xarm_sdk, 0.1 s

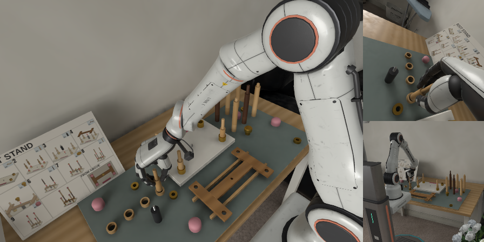R 552 155 99, 0 0 -100, 53 85 0, 15, tips 21 47 177, 34 83 178, 9 84 178, -14 57 86, -30 57 78. Base. Camera 84 351 781, 62 -45 -65, -65 -76 -9
arm.set_servo_cartesian([551.8, 154.8, 98.7, 179.8, 0.1, 147.9])
arm.set_gripper_position(94)
arm.move_thumb(21.3, 46.9, 176.5)
arm.move_index(33.7, 83.0, 177.8)
arm.move_middle(9.1, 83.5, 177.7)
arm.move_ring(-14.2, 57.3, 86.2)
arm.move_little(-29.8, 57.2, 77.6)
base.move(0.0, 0.0, 0.0)

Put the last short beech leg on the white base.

arm.set_servo_cartesian([552.6, 153.6, 135.4, 179.9, 0.1, 147.9])
arm.set_gripper_position(2)
arm.move_thumb(22.3, 57.0, 174.2)
arm.move_index(33.0, 78.7, 176.7)
arm.move_middle(9.0, 79.3, 175.9)
arm.move_ring(-14.1, 58.4, 82.1)
arm.move_little(-29.9, 58.3, 74.5)
base.move(0.0, 0.1, 0.0)
